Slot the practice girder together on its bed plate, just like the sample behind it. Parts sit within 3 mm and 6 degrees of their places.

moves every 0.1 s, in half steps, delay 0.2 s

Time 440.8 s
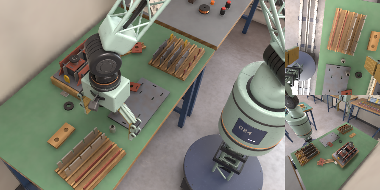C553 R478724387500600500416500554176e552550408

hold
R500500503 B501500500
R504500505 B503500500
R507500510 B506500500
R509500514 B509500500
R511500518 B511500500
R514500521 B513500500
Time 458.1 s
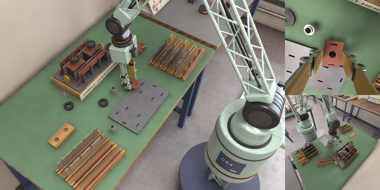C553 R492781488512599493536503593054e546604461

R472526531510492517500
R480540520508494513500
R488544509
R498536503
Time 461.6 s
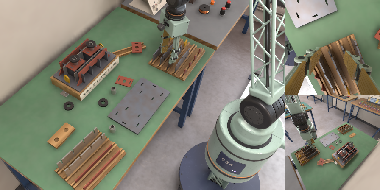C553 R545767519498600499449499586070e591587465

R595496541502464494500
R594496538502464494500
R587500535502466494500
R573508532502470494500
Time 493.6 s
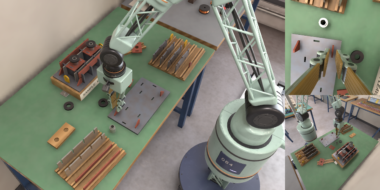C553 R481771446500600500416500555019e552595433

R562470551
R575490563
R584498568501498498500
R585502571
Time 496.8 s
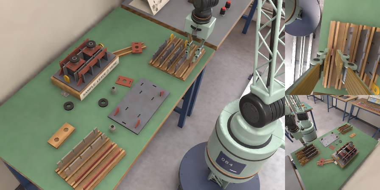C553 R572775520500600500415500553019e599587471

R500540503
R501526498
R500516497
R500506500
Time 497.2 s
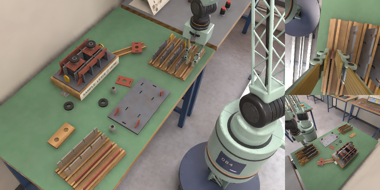C553 R572784521500600500415500553019e595591479

hold
hold
hold
hold
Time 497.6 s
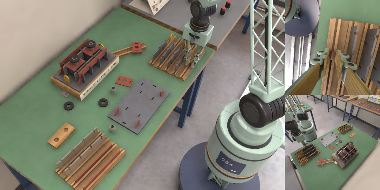C553 R572784521500600500415500553019e594591480

R500500500500500500481
hold
hold
hold
hold
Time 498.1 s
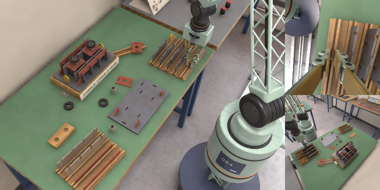C553 R572784521500600500415500553005e594591480

hold
hold
hold
R500490500
R500476500
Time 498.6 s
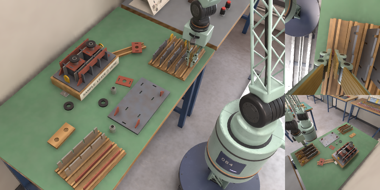C553 R572784521500600500415500553005e594591480

R500454500
R497436498
R484426491
R468432483
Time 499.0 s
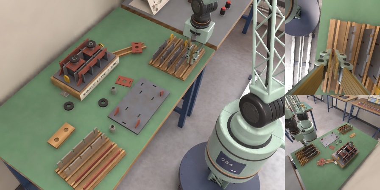C553 R571773520500600501415499553004e599587471

R443452473500502500500
R424474461
R409492455498500503500
R404500451496500505500
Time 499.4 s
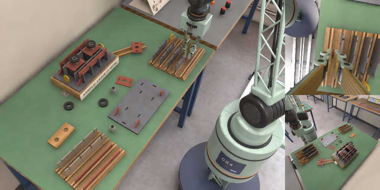C553 R561765515501600502416500554004e600583459

R403502450497500508500
R401504449
R404518451497500508500
R406534452
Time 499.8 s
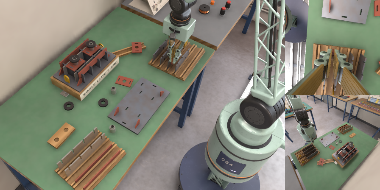C553 R539765504500600503416499554004e591584455

R409542455497500508500
R412542454
R419540457500500507500
R430538463
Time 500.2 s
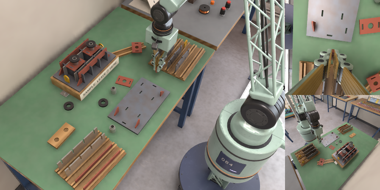C553 R522772496499600503416498554004e576589456

R446534472498500506500
R460534480
R474526485
R484518491
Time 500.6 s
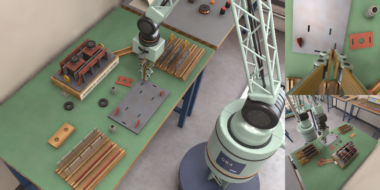C553 R510779490498600503416497554004e564593457

hold
hold
hold
R500506500
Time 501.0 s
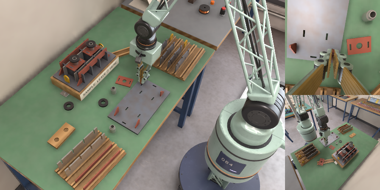C553 R508782489497600502416496554004e562594458

R500512500
R500514500
R500510500
R501506498
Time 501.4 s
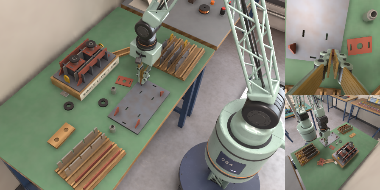C553 R509784489497600502416496554004e561595458

R503502500
R504504498
hold
R501504498500500497500
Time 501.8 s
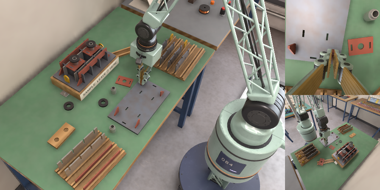C553 R509784489496600502416495554004e560596459

R500506500496500495500
R497508500495500494500
R499508502496500495500
R499506502
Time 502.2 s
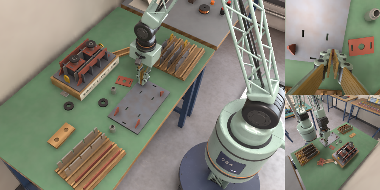C553 R509785489499600500416499555005e558597460

hold
hold
R500500500
hold
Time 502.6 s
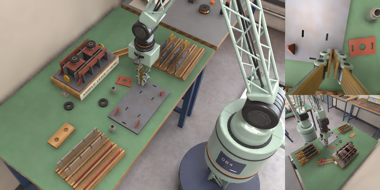C553 R508786489500600500416500555004e557597460

hold
hold
R500500500500500500513
hold
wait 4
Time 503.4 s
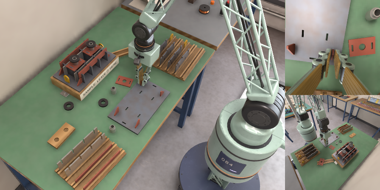C553 R508786489500600500416500555019e557597460

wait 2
R500490500
R500476500
R501452498
R500432503
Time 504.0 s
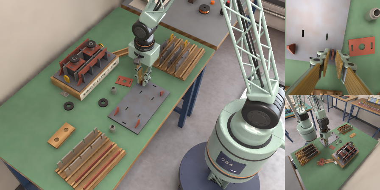C553 R509782489500600500416500555019e559596459

R510422517
R518428536
R530452560
R539476579
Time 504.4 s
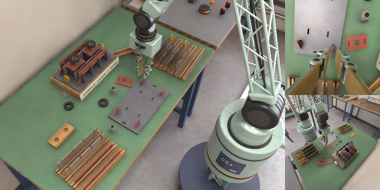C553 R510769492499600501416499555019e572590454

R548496593
R550502600
R551504603
R552504604502498497500
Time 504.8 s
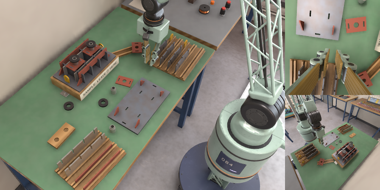C553 R519766510499600499416499555019e578590462

R554504602
R552506604
R552504601
R554504602
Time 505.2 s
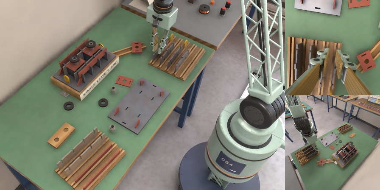C553 R531766534499600498416500554019e581592474

R552504604
R551506603505498496500
R548506593
R542510584
